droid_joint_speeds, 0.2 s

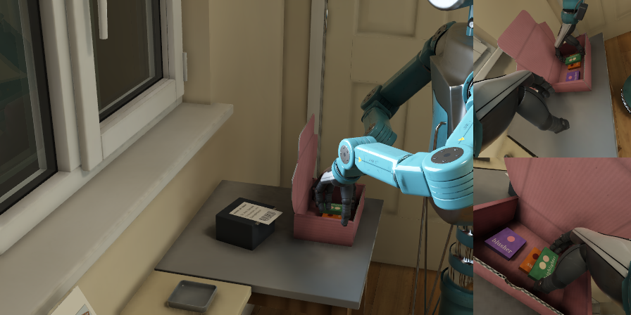R joints 45 30 -84 123 1 -93 99, 381 -65 38, 3 15 -99, 98 -19 0, 75, tips 15 0 124, 21 89 125, 4 90 125. L joints 75 67 -88 129 68 -44 4, 392 175 134, -1 0 -100, -48 88 0, 66, tips 15 -6 124, 21 -87 125, 4 -87 125. Torso joints 267. Base. Camera 486 1638 890, 9 -92 -39, -100 -9 0

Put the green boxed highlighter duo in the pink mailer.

[0.06, -0.05, 0.10, 0.25, 0.06, -0.36, -0.06, 0.12, -0.001, -0.023, 0.000, 0.000, 0.034, 0.000, 0.000, 0.028, 0.000, 0.00, 0.00, 0.00, 0.00, 0.00, 0.00, 0.00, 0.31, 0.000, 0.000, 0.000, 0.000, 0.000, 0.000, 0.000, 0.000, 0.000, 0.000, 0.000, 0.000, 0.00]
